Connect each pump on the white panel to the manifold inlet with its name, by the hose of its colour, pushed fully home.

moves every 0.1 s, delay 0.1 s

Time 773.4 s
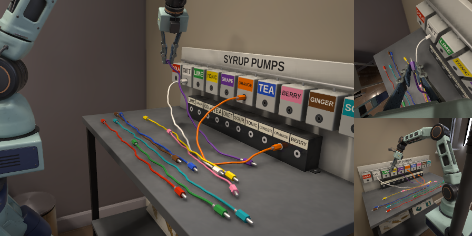C516 R492522539491588547598501518015e433450449

R478462528501518500500
R475465531501518500500
R475470533500518500500
R483478535500519500500
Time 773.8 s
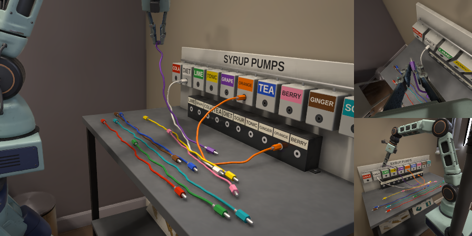C516 R482506552504587549600500491015e421446452

R493487534501519500500
R512507518501519500500
R528525498501518500500
R534534486501518500500
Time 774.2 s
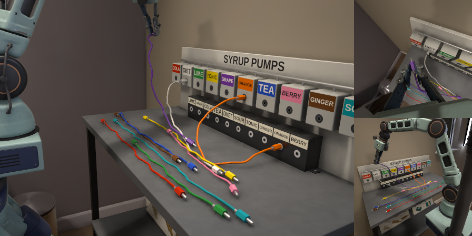C516 R479501564518587545593500463015e420447459

R533538483501519500500
R529539484500519500500
R528539484500518499500
R528540484500518499500
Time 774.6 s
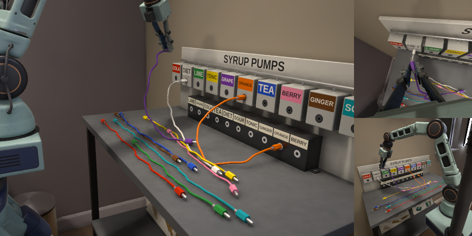C516 R493517558529587540579501439015e421448460

R528540485500519499500
R528540487500519500500
R526541489500517499500
R522546492499513499500
